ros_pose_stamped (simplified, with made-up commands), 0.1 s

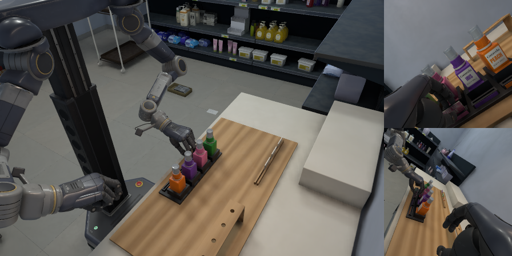R 467 -348 229, 11 32 -94, 32 88 34, 33, tips 15 23 124, 23 71 125, 6 71 126, -10 40 66, -21 39 60. L 446 40 50, 48 -1 -88, -88 2 -48, 12, tips 15 -34 125, 24 -61 126, 7 -60 125, -10 -41 62, -21 -40 56. Base. Camera 910 -578 803, -45 63 -63, 84 55 -5
right_pose: {position: {x: 0.4674, y: -0.3483, z: 0.2294}, orientation: {x: 0.170, y: 0.970, z: 0.171, w: 0.029}}
right_gripper: {position: 0.0332}
right_thumb: {thumb_x: 0.0151, thumb_y: 0.0227, thumb_z: 0.1243}
right_index: {index_x: 0.0234, index_y: 0.0707, index_z: 0.1250}
right_middle: {middle_x: 0.0061, middle_y: 0.0711, middle_z: 0.1255}
right_ring: {ring_x: -0.0096, ring_y: 0.0402, ring_z: 0.0657}
right_little: {little_x: -0.0214, little_y: 0.0387, little_z: 0.0600}
left_pose: {position: {x: 0.4461, y: 0.0397, z: 0.0501}, orientation: {x: -0.677, y: 0.693, z: -0.178, w: 0.172}}
left_gripper: {position: 0.0119}
left_thumb: {thumb_x: 0.0149, thumb_y: -0.0336, thumb_z: 0.1250}
left_index: {index_x: 0.0237, index_y: -0.0607, index_z: 0.1257}
left_middle: {middle_x: 0.0066, middle_y: -0.0604, middle_z: 0.1253}
left_ring: {ring_x: -0.0098, ring_y: -0.0408, ring_z: 0.0615}
left_little: {little_x: -0.0214, little_y: -0.0398, little_z: 0.0556}
base: {forward: 0.0000, left: 0.0000, turn_left: 0.000}

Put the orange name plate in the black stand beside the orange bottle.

right_pose: {position: {x: 0.4676, y: -0.3483, z: 0.2293}, orientation: {x: 0.171, y: 0.970, z: 0.170, w: 0.028}}
right_gripper: {position: 0.0331}
right_thumb: {thumb_x: 0.0153, thumb_y: 0.0228, thumb_z: 0.1243}
right_middle: {middle_x: 0.0061, middle_y: 0.0712, middle_z: 0.1255}
right_ring: {ring_x: -0.0097, ring_y: 0.0402, ring_z: 0.0654}
right_little: {little_x: -0.0212, little_y: 0.0387, little_z: 0.0601}
left_pose: {position: {x: 0.4462, y: 0.0399, z: 0.0510}, orientation: {x: -0.678, y: 0.693, z: -0.178, w: 0.171}}
left_gripper: {position: 0.0125}
left_thumb: {thumb_x: 0.0150, thumb_y: -0.0333, thumb_z: 0.1250}
left_index: {index_x: 0.0237, index_y: -0.0601, index_z: 0.1258}
left_middle: {middle_x: 0.0066, middle_y: -0.0605, middle_z: 0.1253}
left_ring: {ring_x: -0.0098, ring_y: -0.0410, ring_z: 0.0642}
left_little: {little_x: -0.0211, little_y: -0.0395, little_z: 0.0571}
base: {forward: -0.0001, left: 0.0000, turn_left: 0.000}
